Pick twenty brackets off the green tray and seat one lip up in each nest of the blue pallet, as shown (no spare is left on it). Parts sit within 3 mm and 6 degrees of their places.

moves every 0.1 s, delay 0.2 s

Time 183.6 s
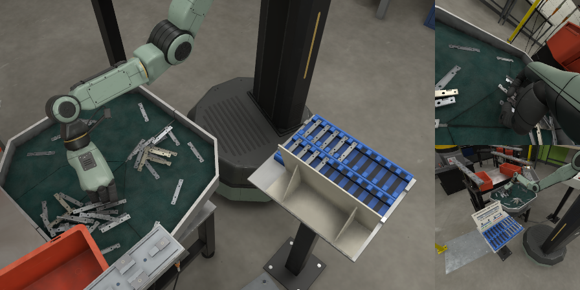C555 R420751386501600497548497413005t522538629i524574630m508552589r487548580e462691471

R500506500
hold
hold
Rt500503500i500499500
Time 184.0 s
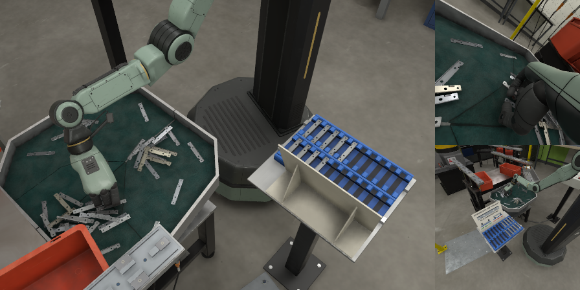C555 R420755386501600497548497413005t522538629i524574630m508552589r487548580e463692471

Rt500506500i500496500
hold
Ri500496500
Rt500502500i500496500
Rt500498500i500500501
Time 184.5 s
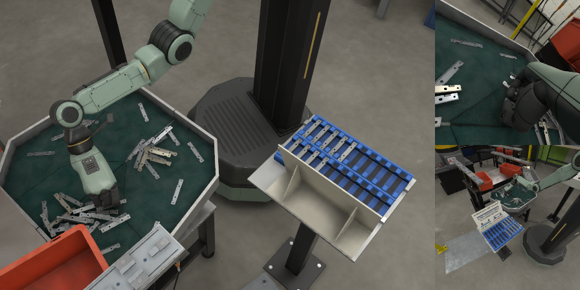C555 R420755386501600497548497413000t522543628i524571630m508552589r487548580e463692471

Rt500501499i500498499m500500499r500500499
Rt501503498i501496498m500500496r500500496
R500501501t501506498i501494498
R500498501m500500496r500500496
R500494501m500500496r500500497
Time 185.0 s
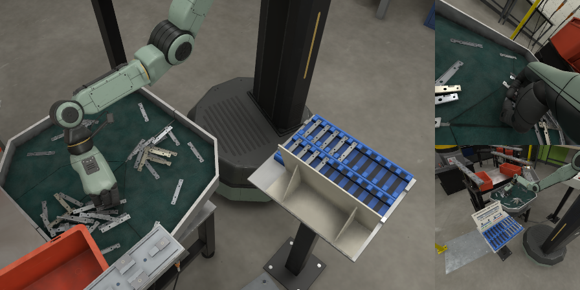C555 R420755386501600497548497413000t522543628i524569630m508552587r487549577e463692471

R500489500t501506497m500500496r500500497
R500486499m500500496r500500497
R500485500500500499500m500500496r500501497
R500485500
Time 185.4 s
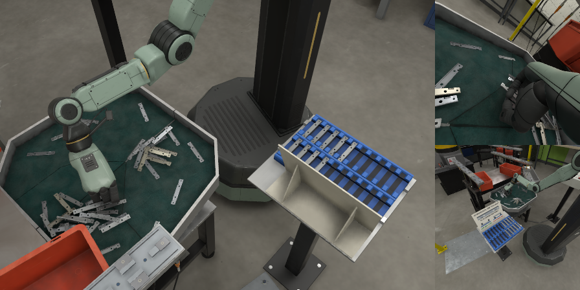C555 R420751386501600497548497413000t522543629i524569631m508552582r487549573e463692471

R500491500m500500497r500501497
hold
Rm500501498r500501497
hold
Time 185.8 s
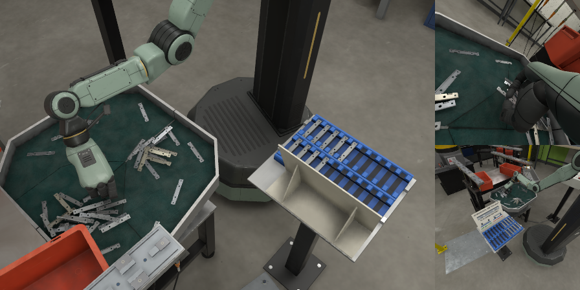C555 R420747386502600497548497413000t522543629i524569631m508552577r487550569e463692471

R502500502
R509499510m500501499r500501499
R517499518
R519507520
R516515517500500500500
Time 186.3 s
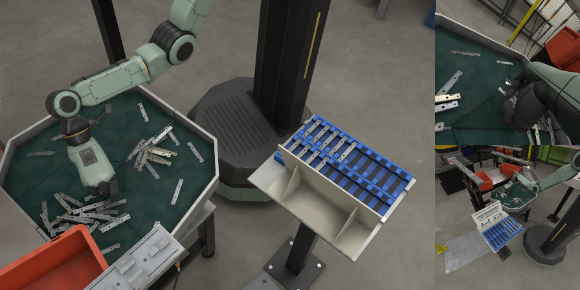C555 R422746388502600497548497413000t522543629i524569631m508553576r487551567e464694473

R509518509
R502515502
R500510500
R500506500t501505498i501496498
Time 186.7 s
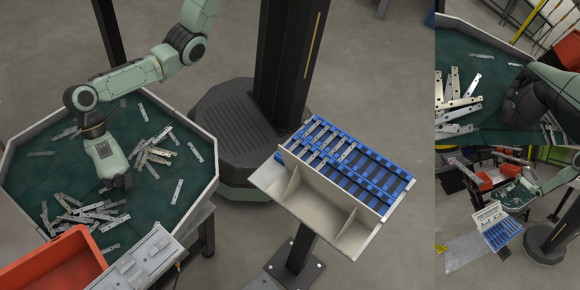C555 R429752395501600497548496412000t522543629i524569631m508554576r487551567e471701480

R500503500t500502499i500499499
Rt500499500i500501500
hold
Rt500498500i500501500
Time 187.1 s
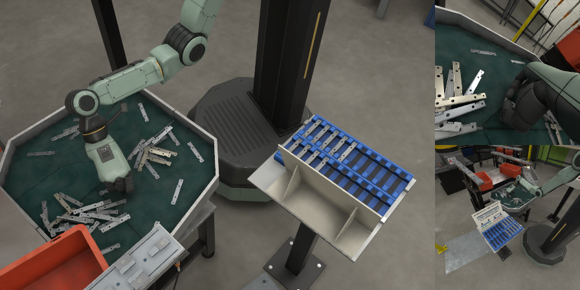C555 R429755395502600497548496413000t522543629i525569631m508554576r487551567e471700479

Rt500498500i500502500
Rt500496500i499504500
Rt500494500i499506500m500499504r500499504
Rt500494500i499504500m500499507r500498506
Rt500495500m500500507r500499508
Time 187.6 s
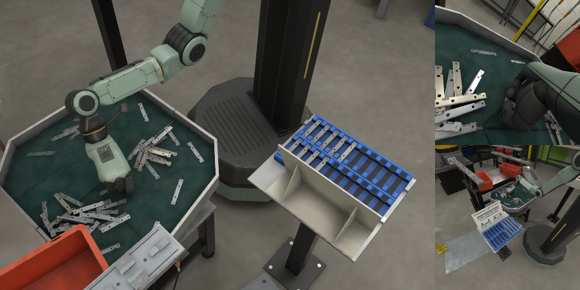C555 R429755395502600497548497413002t522541629i524571630m508554576r487551567e471700479

R499500500i500501500m500500507r500499507
R494500498t500499500m499499508r500499507
R488500495t500501500i500499500
R485501493t500504499i500496499m500500501r500499500
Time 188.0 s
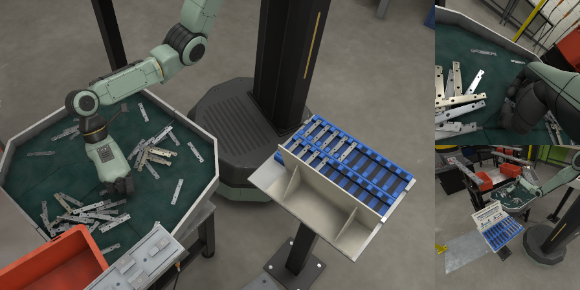C555 R428755395502600497548497413010t522535628i524575630m508553585r487549576e470700479

R485501493t501506498i501494498m500500496r500500496
R491501496
Rm500500496r500500496
Rt499497502i499505502m500500503r500500504
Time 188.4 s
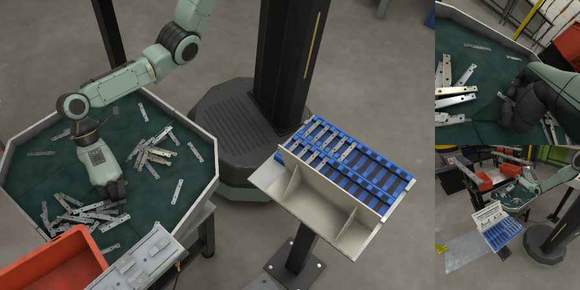C555 R423755392502600497548497413005t522538627i524572629m508552587r487548577e466696476

Ri499501502m500500505
Rt499500502i500497502
Rt500504501i500496501
Ri500496501
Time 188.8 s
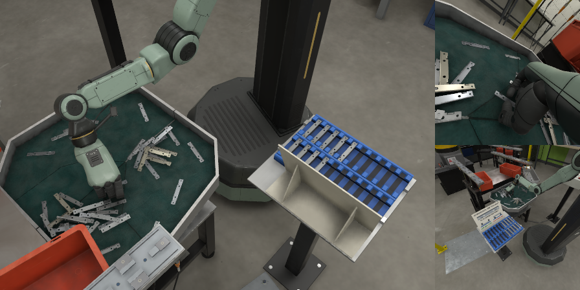C555 R422755392502600497548497413004t522539628i524572630m508552587r487548578e466696475

Rt500505500i500495500
Rt500504500
Rt500501499i500499499
Rt501503497i501497497m500500497r500500497
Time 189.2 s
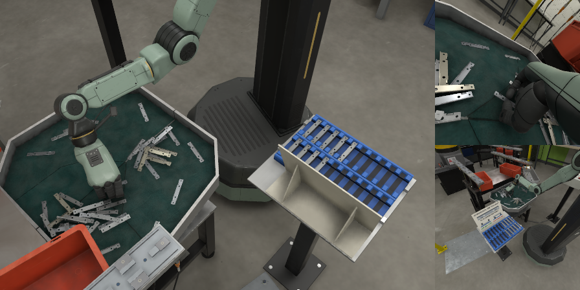C555 R422755392502600497548496413000t522542629i524568631m508552589r487549580e466696475

R500502500t501505496i501495496m500500496r500500496
R500498500
R500494500i501494498m500500496r500500497
R500489500m500500496r500500497
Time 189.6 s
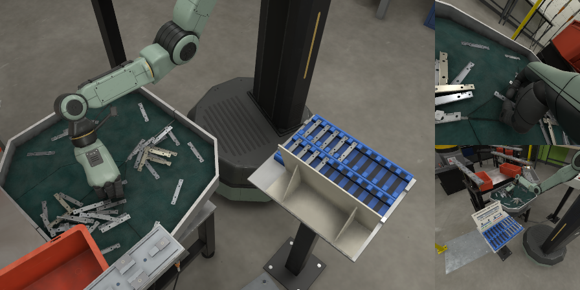C555 R422755392502600497548497412000t522542628i525568630m508552586r487549577e466696475

R500486500m500500496r500500497
R500481500m500500496r500500497
R500479500m500500496r500501497
R500486500
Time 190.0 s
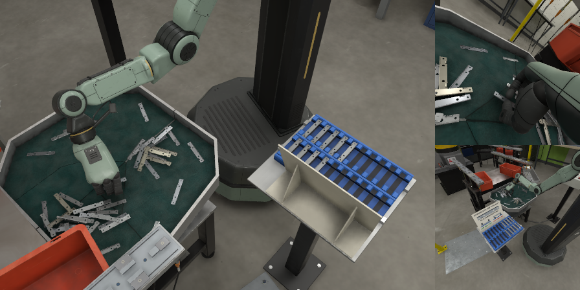C555 R422751392501600497548497412000t522542628i525568631m508552582r487549573e466696475

Rt501506498m500501497r500501497
hold
hold
R513495503m500501499r500501498
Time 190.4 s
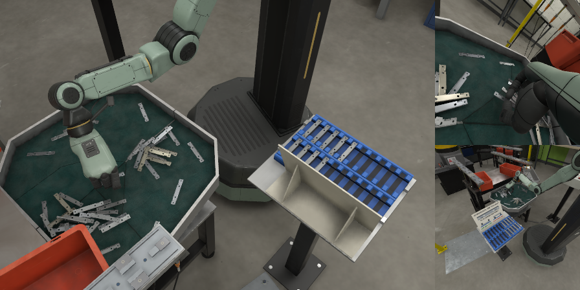C555 R422745392501600497548497413000t522542628i525568631m508552578r487550570e466696475

R527490506
R538487509500499500500
R544485510500497499500
R548484510500497499500
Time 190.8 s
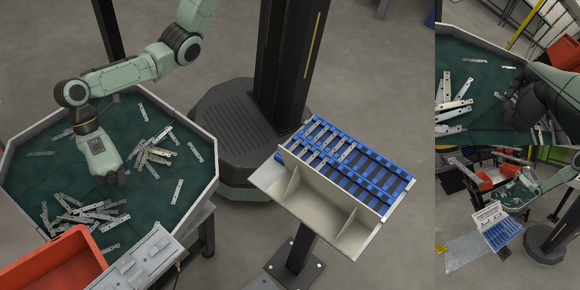C555 R428742393501600497548497412000t522542629i525568631m508554576r487551568e470699478

R549484510501497499500
R550484511501496499500
R550484511501496499500
R551485511501496499500
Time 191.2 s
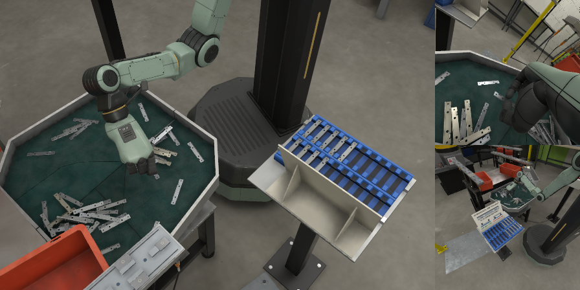C555 R448735398501600497552496414000t522542629i525568631m508554576r487551567e482706484

R551487511500496499500
R551489511500496499500
R552491511501496498500
R552493511501496498500
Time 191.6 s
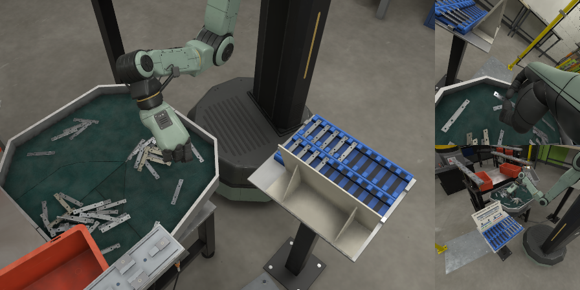C555 R471728403501600497556497417000t522542629i525568631m508554576r487551567e493711490

R552494511500496499500
R552495512500496499500
R553497512501496499500
R553498510501496499500
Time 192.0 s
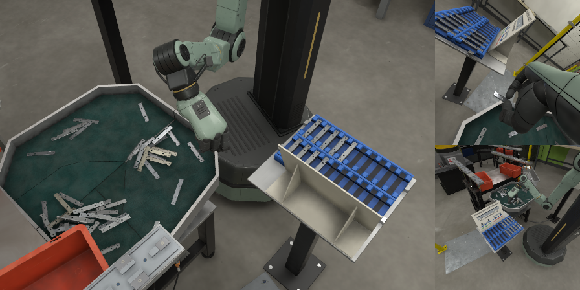C555 R494725409502600497561497421000t522542629i525568631m508554576r487551567e502714497

R553497508500496498500
R553497506500496498500
R553497504500496499500
R553498498500496499500
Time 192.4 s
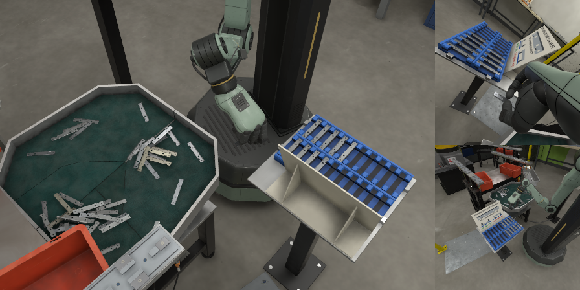C555 R518723414502600498566497425000t522542629i525568631m508554576r487551567e508715503

R552498492500496499500
R549498483500496499500
R546499474500497498500
R541500468499497498500
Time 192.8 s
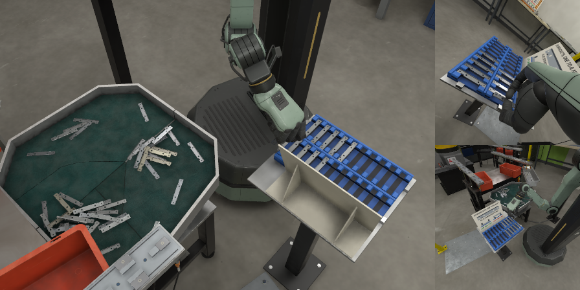C555 R541722413502600499570498429000t522542629i525568631m508554576r487551567e512715502

R535501466499497499500
R527505468
R521510472
R515513478
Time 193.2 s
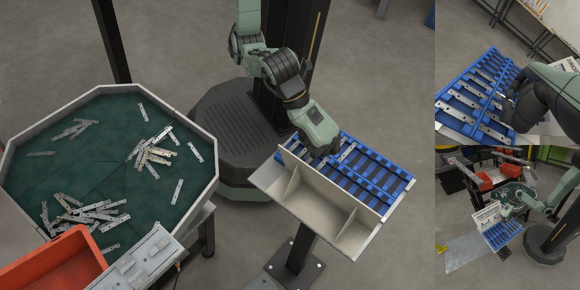C555 R560722401503600500573498432000t522542629i525568631m508554576r487551567e517712489

R509513484499500499500
R504508491
R500503497
hold
